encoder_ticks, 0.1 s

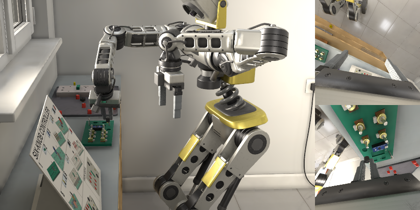R joints 93 6 -109 77 -81 101 3, 421 -72 70, -19 -44 -88, 92 -40 0, 15. L joints -14 113 26 126 114 -86 43, 321 312 222, 0 0 -100, 0 100 0, 110. Torso joints 315. Base. Camera 830 1588 710, -33 -89 -33, -94 34 1
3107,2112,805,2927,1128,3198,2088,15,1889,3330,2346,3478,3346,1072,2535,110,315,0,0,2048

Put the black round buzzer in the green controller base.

3077,2102,792,2910,1111,3172,2089,0,1889,3329,2346,3478,3346,1072,2535,110,316,0,0,2048
